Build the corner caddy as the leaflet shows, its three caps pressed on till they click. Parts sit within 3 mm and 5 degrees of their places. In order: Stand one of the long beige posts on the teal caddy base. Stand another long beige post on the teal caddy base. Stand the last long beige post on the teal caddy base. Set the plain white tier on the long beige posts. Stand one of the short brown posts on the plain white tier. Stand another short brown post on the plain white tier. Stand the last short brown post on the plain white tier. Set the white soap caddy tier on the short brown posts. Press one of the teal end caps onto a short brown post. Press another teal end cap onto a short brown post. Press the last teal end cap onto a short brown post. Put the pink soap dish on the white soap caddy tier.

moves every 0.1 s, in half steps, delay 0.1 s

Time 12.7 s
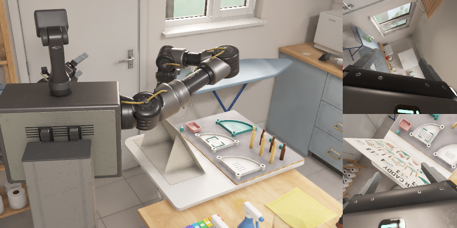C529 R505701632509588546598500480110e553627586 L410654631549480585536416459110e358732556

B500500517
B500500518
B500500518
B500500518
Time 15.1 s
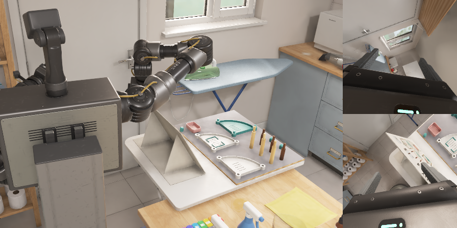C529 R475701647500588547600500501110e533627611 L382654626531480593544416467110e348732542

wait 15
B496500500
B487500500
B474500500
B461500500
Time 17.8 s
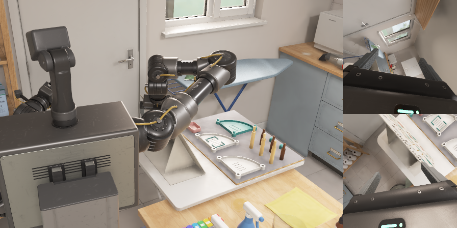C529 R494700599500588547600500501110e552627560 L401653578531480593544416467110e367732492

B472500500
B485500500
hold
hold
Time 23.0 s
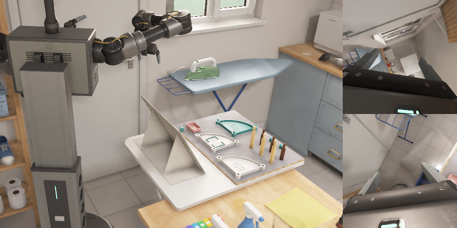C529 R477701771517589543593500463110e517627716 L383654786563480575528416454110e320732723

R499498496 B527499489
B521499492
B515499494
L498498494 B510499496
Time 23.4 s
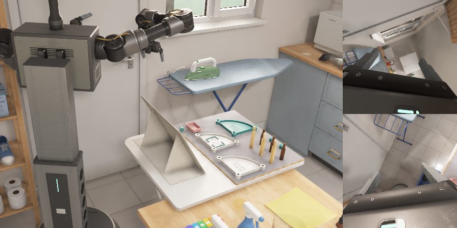C529 R481701779518589543592500460110e519627722 L388654797566480573527416453110e322732734

B505499497
B504499495
B507499487
B514499477
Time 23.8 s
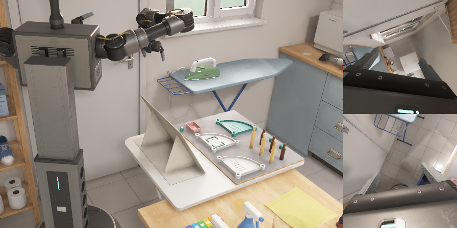C529 R482700779519588543591500459110e520627722 L389653798567480572526416452110e324732738

B521499469
R506504505 L506504507 B527499463
B532498456
B537498448
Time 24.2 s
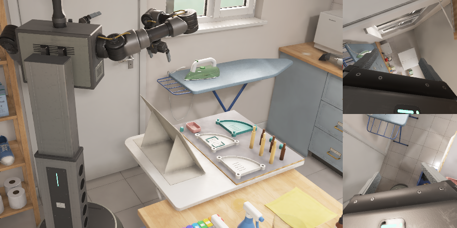C529 R495701776524588540586500450110e527627714 L405654806574480564521416450110e334732754

L502498499 B542498441
R501500498 B546497435
B549497428
B551496426
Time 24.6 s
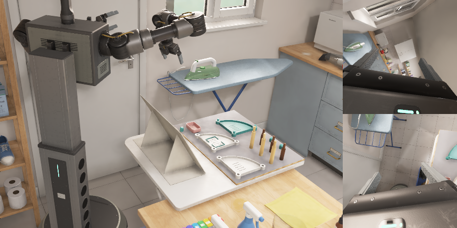C529 R516700769531588535575500434110e537627702 L433653815585480549511416447110e356732779

B553496422
B554496420
L501500496 B554496420
R501500498 L501500498 B554496421
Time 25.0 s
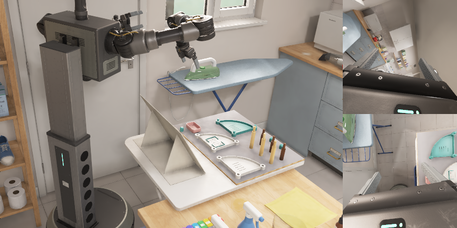C529 R541701755538589527558500418110e545627684 L471654820594480528498416446110e387732802

B554496420
B551496425
B549496428
B545497434
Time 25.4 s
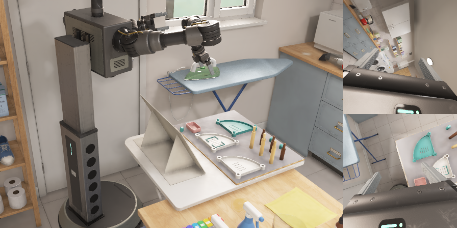C529 R562701735543589517536500407110e548627665 L509654815598480505485416448110e422732817

B542497440
R496498499 B538497446
B533498453
L498500501 B526498464
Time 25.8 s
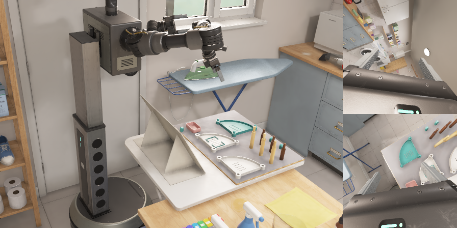C529 R573701716546589509518500402110e547627651 L537654804597480486476416451110e450732823

R498498501 B521499472
R494496502 B515499480
B509499488
R497498503 L495498504
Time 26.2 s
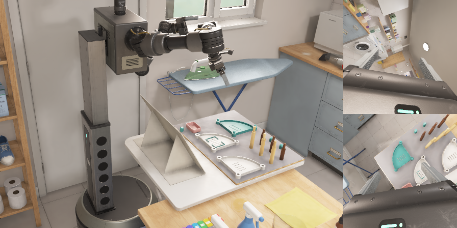C529 R578701708546589505511500401110e547627647 L548654798596480479472416453110e461732824

hold
hold
hold
hold
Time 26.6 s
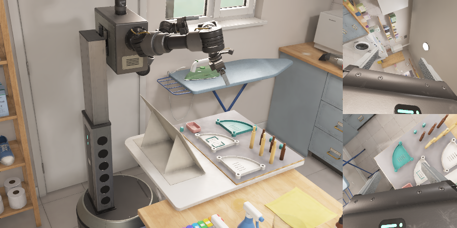C529 R578700709546588505511500401110e548627647 L548653799596480479472416453110e461732825

hold
hold
hold
hold
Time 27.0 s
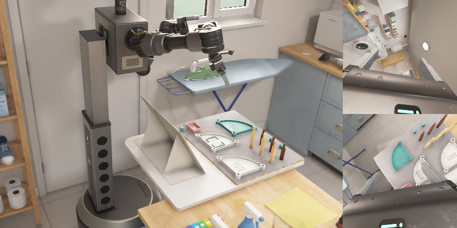C529 R578701708546589505510500401110e547627647 L549654798595480478472416453110e462732825

R507508490500502500460e495502491 B500500500
R517520478500504500460e490500486
R531532462499508498460e485502477
R540542451499510498500e485520471
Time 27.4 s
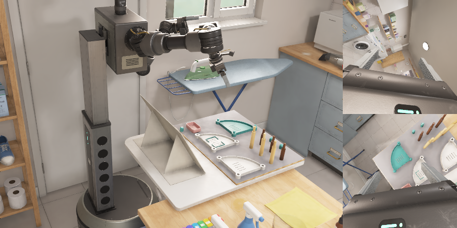C529 R580703705546588504508500400110e546627645 L548654798595480478472416454110e462732825

R549552440501514498500e483536461
R552558435501514498500e482552459
R553560432499514498460e483554463
R553560432499514498460e485548471
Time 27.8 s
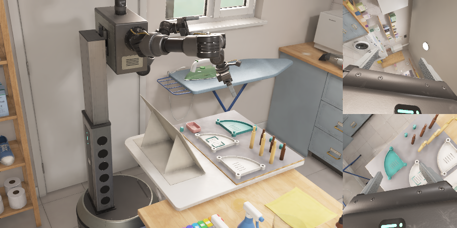C529 R591714693547588499499500400086e542636637 L548654798595480478472416454110e462732825

R553558432499514496465e486546475
R553558432501514496500e487548477
R553558432501514498500e491540484
R553556432501514498500e498528492
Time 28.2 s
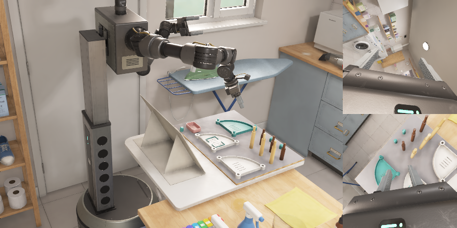C529 R602727679548587494489500401044e540645633 L548654798595480478472416454110e462732825

R552550437499514496500
R546542443499512496500
R533530457499510498500
R523518470
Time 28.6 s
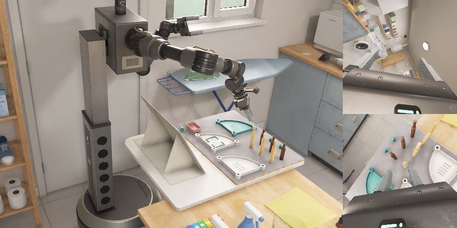C529 R612737667549587489480499402044e541649633 L549654798596480478472416453110e462732825

R511506488501502498500
hold
R500498500
hold
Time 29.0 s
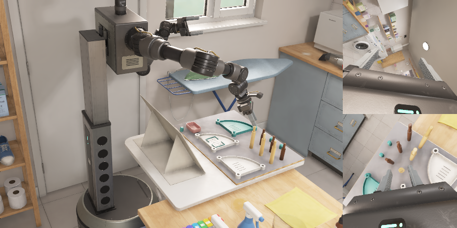C529 R614738664549586489478500402044e541649633 L548653798595480478472416453110e462732825

hold
R502518501
R504536501
R508558498
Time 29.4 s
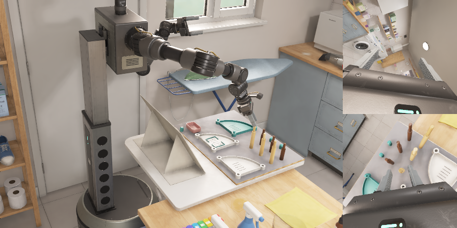C529 R615742664549586489478500402044e542651634 L548653798595480478472416454110e462732825

R510568499
R508568498498502501500
R506558500
R504542499500500500500
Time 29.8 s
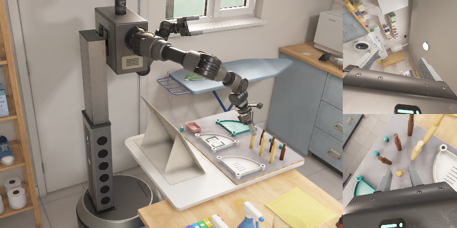C529 R617755664549587488477499403044e546656639 L549654798596480478472416453110e462732825

R500528500
R498514499
hold
R500500500
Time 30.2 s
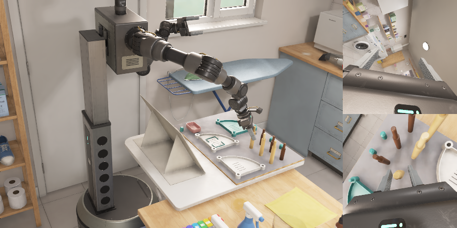C529 R617759663549587488477500403044e546658640 L548653798595480478472416453110e462732825

R501500502500500500460
R501500502500500500460
R500498500500500500460
R500498500500500500469
hold
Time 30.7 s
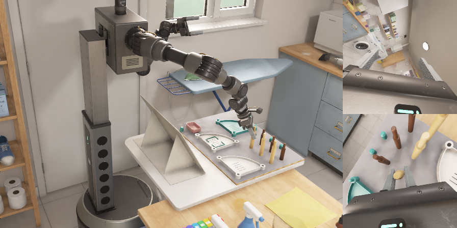C529 R617759663549587488477500403019e546658641 L548654798595480478472416454110e462732825

R498500501
R498496501
R500482500
R501464504
R504452528500494500500
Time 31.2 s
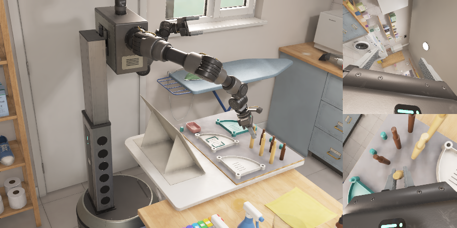C529 R617756664549587489478500403019e546657639 L549654798595480478472416454110e462732825

R508448556500488500500
R514456585500484500500
R519470603500480500500
R520480613501478502500
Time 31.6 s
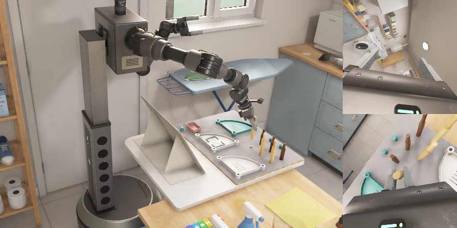C529 R620747679550586494488500401019e549653644 L548653798595480478472416453110e462732824

R520484613501478502500
R519490607500478500500
R515500596500480500500
R511506574500484500500
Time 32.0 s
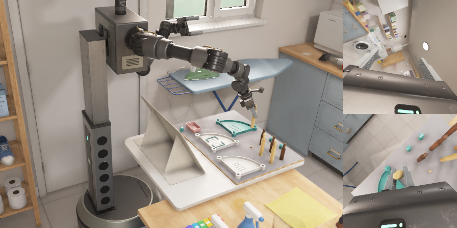C529 R623745699550587501502500400019e556653657 L549654798596480478472416454110e462732824

R508508550500490500500
R502506522
R500502506
hold
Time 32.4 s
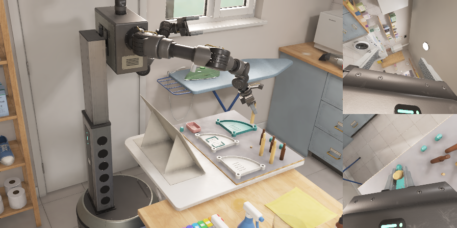C529 R624746708549587504508500400019e558654661 L549654799595480478472416454110e462732825

hold
R500498500
hold
hold
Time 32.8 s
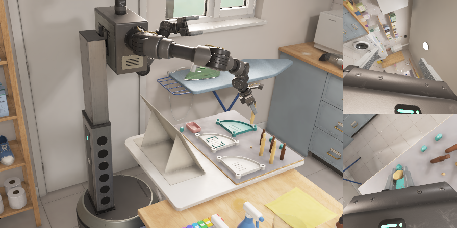C529 R624746707549587504508500400019e558654661 L548654798595480478472416454110e462732825

hold
R500498500
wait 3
R515502510499498498500
R530508516
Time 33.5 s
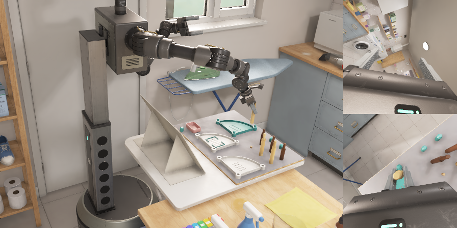C529 R625746708549587504508500400019e559654662 L548654798595480478472416454110e462732825

R533514520e514504535
R525518514
R515516508
R503518503
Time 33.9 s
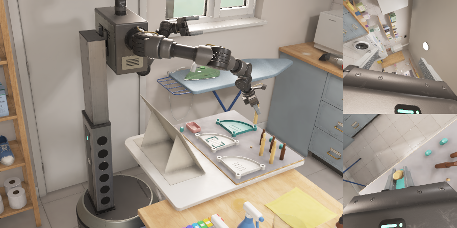C529 R631749711550587504509499400019e561656669 L549654799596480478472416454110e462732825

R500518500
R499518498
R500518500
R500518500
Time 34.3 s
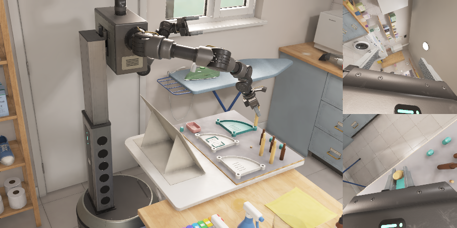C529 R631753711550587504509500400019e561659670 L548653798595480478472416453110e462732825

R501510502
R498504501
hold
hold
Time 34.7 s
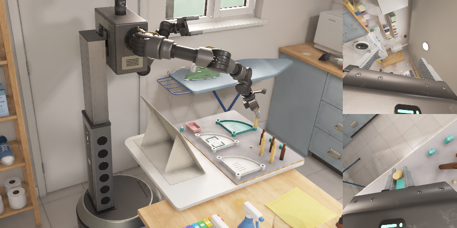C529 R631754711550586504509499400019e561660670 L548653798595480478472416454110e462732825

hold
R500502500501498502522
hold
hold
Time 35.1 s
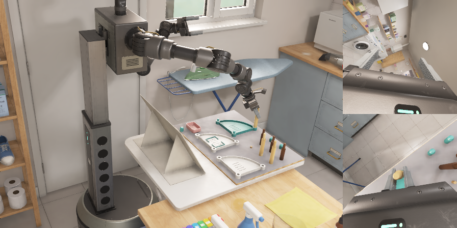C529 R631755711550587505510500400033e561660670 L548654798595480478472416454110e462732825

hold
hold
hold
R498490501
R496474501
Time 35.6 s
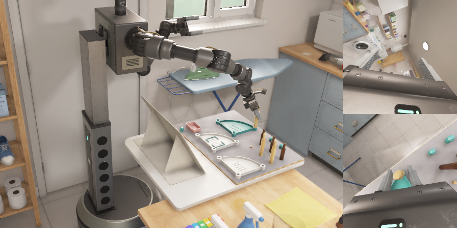C529 R631754711550587505510500400041e561659670 L548654798595480478472416454110e462732825

R496450499
R493428498
R492416494500502500500
R490414486500504500500
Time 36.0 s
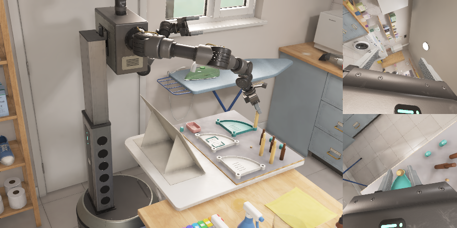C529 R629741711550587505509500400041e560652665 L548654798595480478472416454110e462732825

R491430461500508500503
R489454426500512500500
R489482399501518502500e469486438
R492502386501520502500e468498439
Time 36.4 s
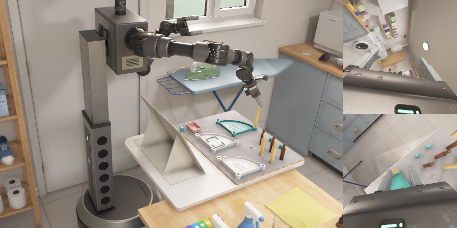C529 R627731698550587501501500400044e555647655 L548654799595480478472416454110e462732825

R493512383500522500500e467502443
R491516384500520500500
R490512386500520500500
R490514386498520501500
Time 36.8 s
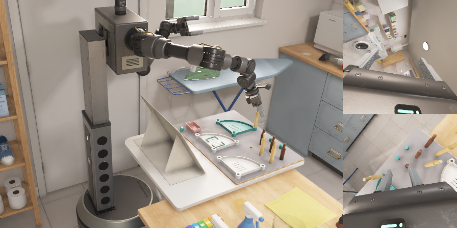C529 R626734671549587493485501401044e548648643 L548654798595480478472416454110e462732825

R490516388498522501500
R490518395500520500500
R493518412500516500500
R494516437500512500500
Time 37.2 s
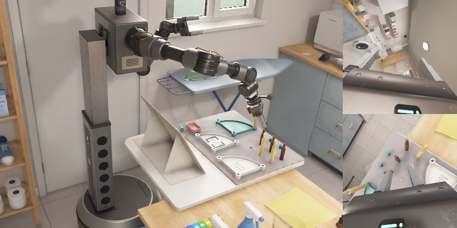C529 R625737652548587487473500404044e542651635 L548654798595480478472416453110e462732825

R497512468
R499504488
hold
R500498500500502500500
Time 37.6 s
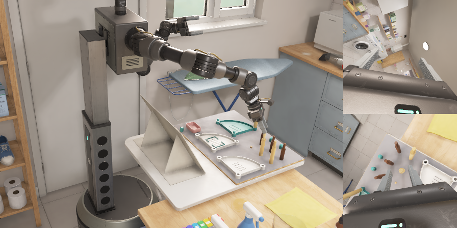C529 R624739648547587486471500404044e541652634 L548654798595480478472416454110e462732825

hold
hold
R501516502
R502536501
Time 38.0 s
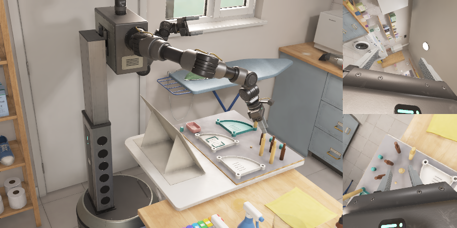C529 R625740648547587485470501405044e541652634 L548653798595480478472416453110e462732825

R506558498
R507568496
R507566496498500499500e520526525
R506554498e517520524
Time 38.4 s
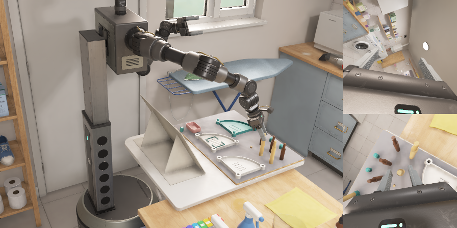C529 R626753647547587485470500405044e545657639 L549654798596480478472416453110e462732825

R502538499
R498528501
R498514501
hold
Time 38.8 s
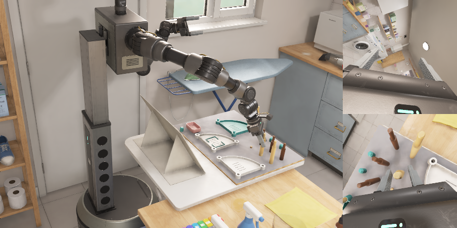C529 R626759647548587484470499405044e547660641 L548654798595480478472416454110e462732825

hold
R501500502500500500460
R501500502500500500460
R499498502500500500461
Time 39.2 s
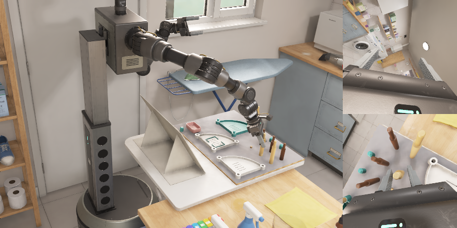C529 R626759647548587484470499405025e547660642 L548654798595480478472416454110e462732825

R498498501
hold
hold
R500496500
R500484500
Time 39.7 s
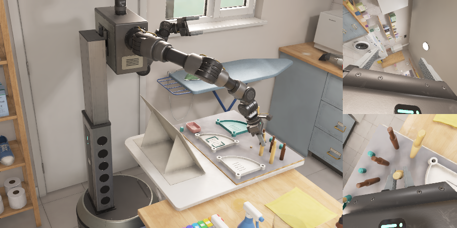C529 R626759647548587484470499405019e547660641 L548654798595480478472416453110e462732825

R497468503500498500500
R485454519500496500500
R469450538500492500500
R451458560500490500500
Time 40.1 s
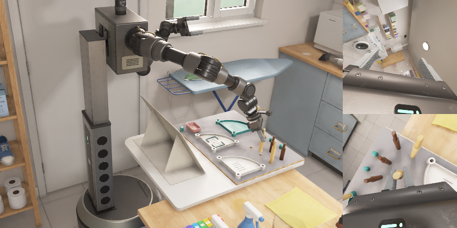C529 R623751651548586486472500404019e544656637 L549654798595480478472416453110e462732825

R438472574500486500500
R432480582500484500500
R430486583501484502500
R431488585501484502500e499492498
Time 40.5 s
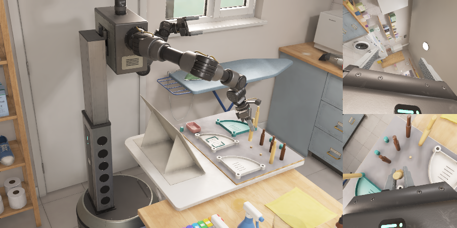C529 R610746666550586491482499402019e540654632 L548654798595480478472416454110e462732825

R431490585501484502500e508490506
R434496580501484502500e513494509
R442502571500486500500e515498516
R455508555500490500500
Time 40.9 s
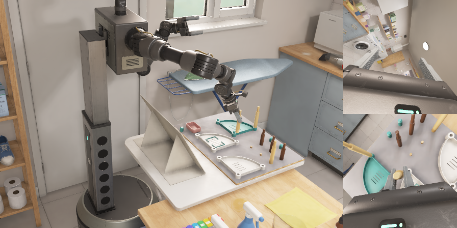C529 R596745682550586496493499400019e542652634 L548653798595480478472416454110e462732825

R471510536501492502500
R486508517501496502500
hold
hold
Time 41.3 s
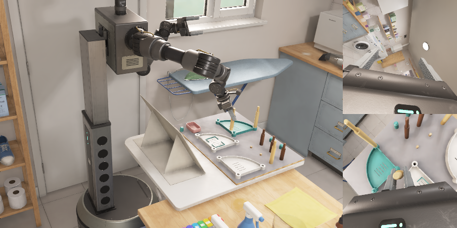C529 R593746687550587498497500400019e543653636 L549654798595480478472416454110e462732825

hold
R512502513
R524506524
R529512527
